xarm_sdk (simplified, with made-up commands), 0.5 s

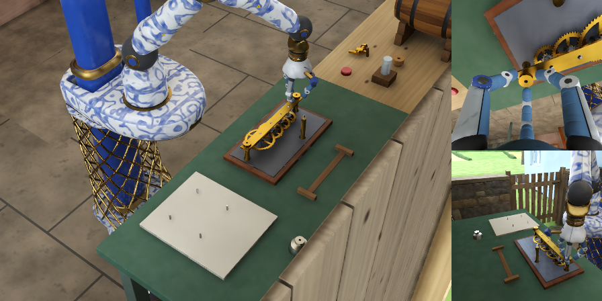R 444 294 908, 0 1 -100, -80 -59 0, 35, tips 0 -26 147, 22 13 147, -22 13 146. Base. Camera 1177 -971 2094, -45 55 -70, 79 61 -4
arm.set_servo_cartesian([444.0, 294.3, 908.4, -179.9, 0.4, -53.6])
arm.set_gripper_position(207)
arm.move_thumb(0.0, -25.5, 146.8)
arm.move_index(21.7, 12.8, 146.7)
arm.move_middle(-21.6, 12.8, 146.3)
base.move(0.0, 0.0, 0.0)

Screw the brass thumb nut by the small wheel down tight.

arm.set_servo_cartesian([444.8, 294.3, 907.6, -179.9, 0.4, -56.9])
arm.set_gripper_position(118)
arm.move_thumb(0.0, -20.9, 146.2)
arm.move_index(15.1, 8.8, 146.4)
arm.move_middle(-14.3, 8.0, 146.9)
base.move(0.0, 0.1, 0.0)
